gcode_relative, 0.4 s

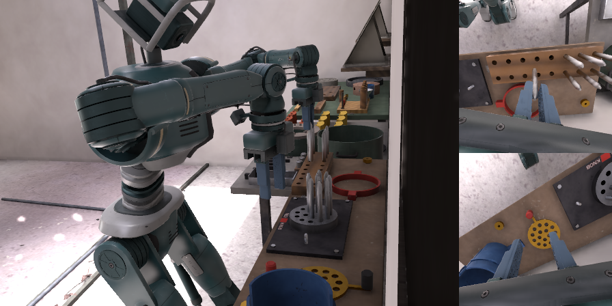R 374 -232 200, 1 0 -100, 30 95 0, 44. L 353 321 178, 0 2 -100, 31 95 2, 11. Base. Camera 585 -1039 540, -33 90 -30, 94 32 -8

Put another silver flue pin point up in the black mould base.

T2 G91 G1 X25.6 Y-90.2 Z-5.4 A0.0 B0.1 C-7.9 S0.0
